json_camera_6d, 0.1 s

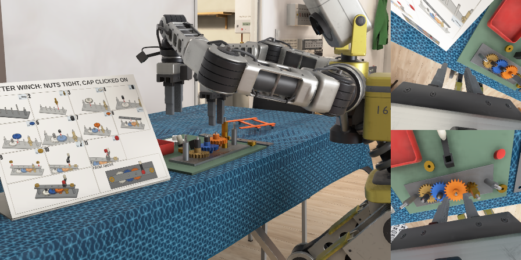R 64 -29 1539, 0 98 18, 59 -15 79, 34. L -55 -55 1302, 0 98 19, 37 -17 91, 41. Base. Camera 367, 0 -98 -19
{"right": {"position": [0.064, -0.029, 1.539], "rotation": [-0.806, -0.105, 0.583, 0.593, -0.148, 0.792], "gripper": 0.034}, "left": {"position": [-0.055, -0.055, 1.302], "rotation": [-0.931, -0.071, 0.358, 0.365, -0.173, 0.915], "gripper": 0.041}, "base": [0.000, 0.000, 0.000]}

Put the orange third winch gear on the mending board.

{"right": {"position": [0.064, -0.006, 1.544], "rotation": [-0.806, -0.104, 0.583, 0.592, -0.149, 0.792], "gripper": 0.034}, "left": {"position": [-0.055, -0.055, 1.302], "rotation": [-0.931, -0.071, 0.358, 0.365, -0.172, 0.915], "gripper": 0.041}, "base": [0.000, 0.000, 0.000]}
